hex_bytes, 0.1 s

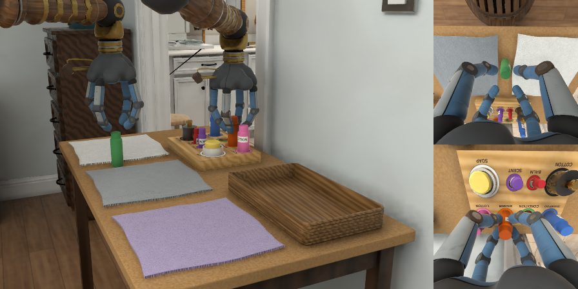R 45 321 1336, 0 100 0, 35 0 94, 26, tips 0 -23 178, 22 0 179, 0 23 179, -23 0 179. L -270 285 1241, 0 100 0, -94 0 35, 53, tips 0 37 179, 37 0 178, 0 -36 179, -36 0 179. Base. Camera 408, 0 27 96, 100 0 0

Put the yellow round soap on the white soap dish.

7FF7FE813800800800F08800800800800800800800800800800800800800800800800800800B9C800800800800800800800800800800800800800800800
